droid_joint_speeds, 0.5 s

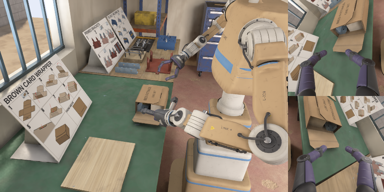R joints 3 66 -49 123 0 -12 93, 355 -204 88, 62 62 -48, 75 -30 59, 50, tips 0 -33 146, 0 33 147. L joints -10 54 -20 120 -23 -9 90, 364 209 87, 60 -64 -48, -77 -27 -58, 50, tips 0 34 146, 0 -33 147. Torso joints 537. Base. Camera 259 987 664, 15 -84 -52, -98 -19 2

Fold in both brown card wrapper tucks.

[-0.14, -0.09, 0.01, 0.09, 0.15, -0.23, 0.31, 0.68, 0.000, 0.009, 0.000, 0.000, -0.009, 0.000, -0.15, -0.10, 0.04, 0.11, 0.09, -0.22, 0.36, 0.71, 0.000, -0.011, 0.000, 0.000, 0.016, -0.002, 0.000, 0.000, 0.000, 0.000]
